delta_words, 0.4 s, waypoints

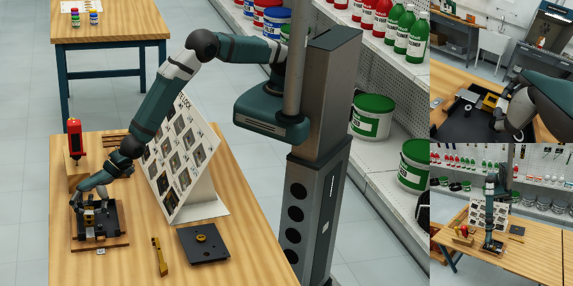R -331 1039 1420, -6 90 -42, -98 -12 -13, 14, tips 17 26 107, 18 65 108, 6 44 65. Base. Camera 1080, 2 48 87, 100 -3 0

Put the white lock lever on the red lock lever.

R down 4 away 1 close 4t500502498i500496498m500500500
